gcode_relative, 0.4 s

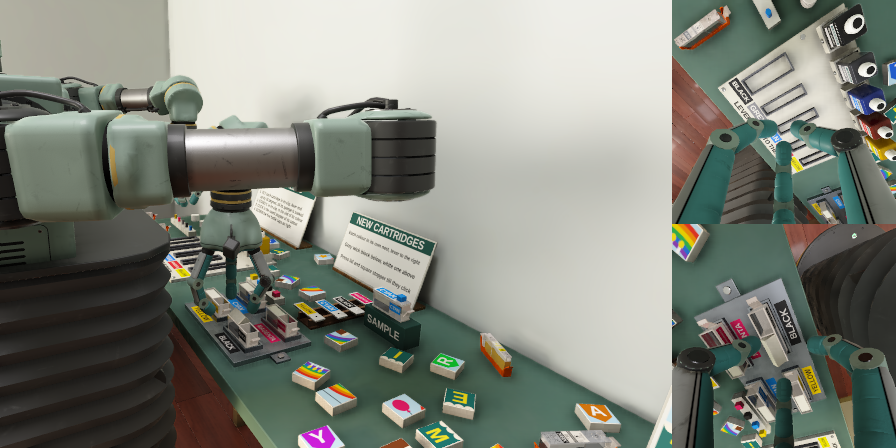R 316 -85 70, 0 0 -100, -61 79 0, 55, tips 0 -36 146, 31 18 146, -31 18 146. L 396 383 129, 0 0 -100, 100 -2 0, 17, tips 0 16 147, 14 -8 147, -14 -9 146. Base. Camera 42 -746 390, 56 79 -26, 82 -56 5

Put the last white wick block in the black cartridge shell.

T1 G91 G1 X-1.7 Y-0.1 Z0.1 A-0.1 B0.0 C-6.8 S55.4
T2 G91 G1 X0.0 Y0.0 Z0.0 A0.0 B0.0 C0.0 S17.1
